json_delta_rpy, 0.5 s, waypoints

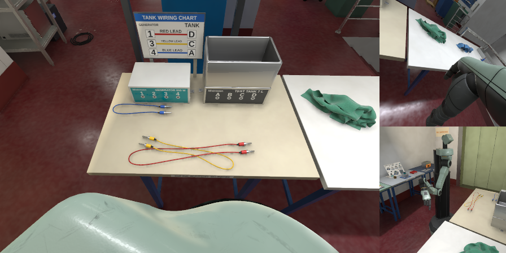R 501 -378 158, 0 -3 -100, 100 1 0, 74, tips 20 -9 148, 20 115 150, 8 53 90, -13 49 80. Base. Head 39 55. Camera 87 44 741, 45 37 -81, 63 -78 0

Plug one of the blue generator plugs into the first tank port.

{"arm": {"position": {"x": -4.0, "y": 109.8, "z": -10.6}, "rotation": {"roll": -9.9, "pitch": -0.1, "yaw": 3.9}, "grip": 0.39, "thumb": {"thumb_x": 0.0, "thumb_y": 20.5, "thumb_z": 0.3}, "index": {"index_x": 1.0, "index_y": -21.1, "index_z": -13.2}, "middle": {"middle_x": -0.1, "middle_y": -0.5, "middle_z": -0.7}, "ring": {"ring_x": -0.1, "ring_y": 0.0, "ring_z": 0.4}}}
